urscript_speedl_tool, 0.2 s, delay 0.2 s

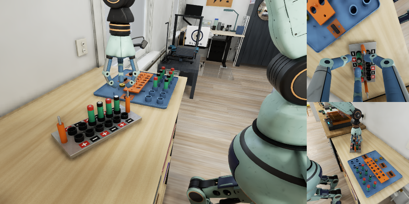R -91 230 530, 0 100 0, 20 0 -98, 34, tips 0 -25 146, 22 13 147, -22 12 146. Base. Camera 353, 3 49 87, 100 -6 0

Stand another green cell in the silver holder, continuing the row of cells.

speedl(in_tool([0.180, -0.137, -0.001, 0.00, 0.00, 0.00]), a=5)
rq_move(194)
set_thumb([0.000, 0.000, 0.000])
set_index([0.000, 0.000, 0.000])
set_middle([0.000, 0.000, 0.000])
set_base([0.000, 0.000, 0.00])
